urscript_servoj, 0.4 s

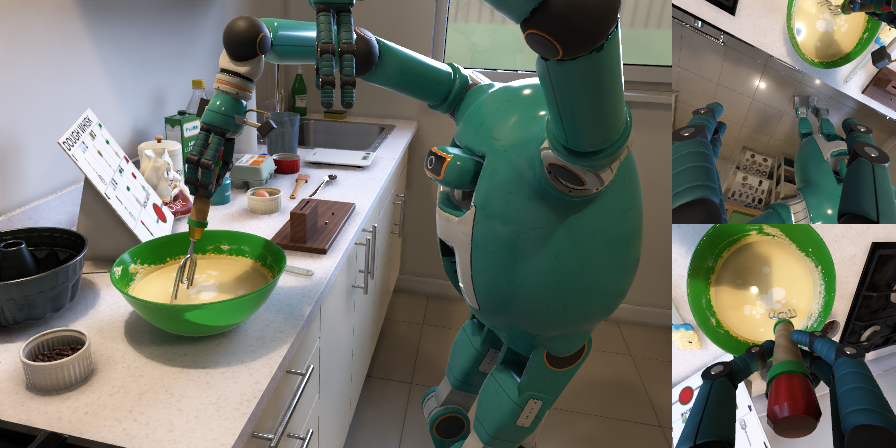R joints 123 12 -91 39 112 -74 -16, 595 129 222, 30 19 -93, 34 89 29, 14, tips 0 -16 144, 12 15 145, -12 16 146. L joints 135 73 -88 79 122 -115 129, 424 279 400, 0 1 -100, 0 -100 -1, 126, tips 0 75 145, 12 -74 147, -12 -74 147. Torso joints 481. Base. Camera 522 978 497, -15 -92 -37, -99 15 2
servoj([2.1388, 0.2143, -1.5813, 0.6780, 1.9542, -1.2941, -0.2720]) # right
rq_move(226) # right
set_thumb([0.000, -0.016, 0.144]) # right
set_index([0.012, 0.015, 0.145]) # right
set_middle([-0.012, 0.016, 0.146]) # right
servoj([2.3552, 1.2668, -1.5438, 1.3802, 2.1312, -2.0015, 2.2587]) # left
rq_move(0) # left
set_thumb([0.000, 0.075, 0.145]) # left
set_index([0.012, -0.074, 0.147]) # left
set_middle([-0.012, -0.074, 0.147]) # left
set_torso([0.481])
set_base([0.000, 0.000, 0.0000])

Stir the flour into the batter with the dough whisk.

servoj([2.2126, 0.3214, -1.6030, 1.0533, 1.9313, -1.2171, 0.0022]) # right
rq_move(255) # right
set_thumb([0.000, 0.009, 0.131]) # right
set_index([0.012, -0.005, 0.136]) # right
set_middle([-0.012, -0.005, 0.137]) # right
servoj([2.3575, 1.2667, -1.5432, 1.3793, 2.1314, -2.0028, 2.2595]) # left
